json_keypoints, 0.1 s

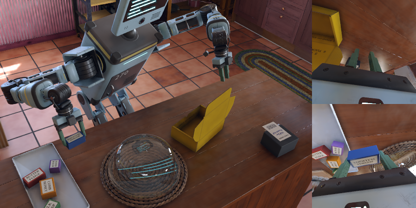R 300 -507 114, 34 -5 -94, 12 99 -1, 82. L 558 256 192, 34 0 -94, 2 100 1, 30. Base. Camera 1181 -1027 1104, -50 60 -63, 74 67 5
{"right": {"points": [259.0, -501.5, 226.2, 294.1, -557.6, 113.9, 306.3, -456.6, 113.3]}, "left": {"points": [517.1, 255.5, 305.0, 558.8, 280.7, 192.5, 557.9, 230.8, 192.1]}, "base": [0.0, 0.0, 0.000]}

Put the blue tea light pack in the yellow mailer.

{"right": {"points": [292.7, -459.5, 232.5, 327.9, -513.9, 119.5, 338.3, -413.0, 119.7]}, "left": {"points": [517.1, 255.8, 305.3, 558.8, 280.9, 192.8, 557.9, 230.9, 192.4]}, "base": [-0.1, 0.1, 0.000]}
